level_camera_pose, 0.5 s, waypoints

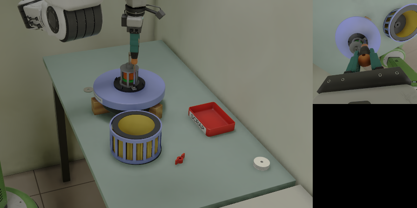R -52 716 1487, -1 100 0, -5 0 -100, 30. Base. Camera 998, 2 54 84, 100 -3 0
R487679622499600500495500400030 B500500500

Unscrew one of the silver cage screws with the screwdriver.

R487678621499600501438500422021
